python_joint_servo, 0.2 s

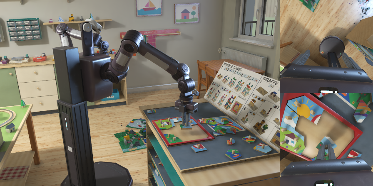R joints 21 139 -72 103 -41 36 -102, 149 -654 74, 0 0 -100, 3 -100 0, 11. L joints 162 43 -117 141 -65 51 -173, 283 138 205, 0 0 -100, 0 -100 0, 110. Torso joints 584. Base. Camera -908 -1329 667, 69 65 -32, 67 -74 -4
right.servo_j([0.369, 2.430, -1.251, 1.795, -0.718, 0.623, -1.787])
right.gripper.move(0.011)
left.servo_j([2.825, 0.751, -2.039, 2.464, -1.133, 0.888, -3.014])
left.gripper.move(0.110)
torso.move(0.584)
base.move(0.000, 0.000, 0.000)

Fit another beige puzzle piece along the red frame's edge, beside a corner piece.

right.servo_j([0.338, 2.436, -1.369, 1.717, -0.618, 0.684, -2.051])
right.gripper.move(0.000)
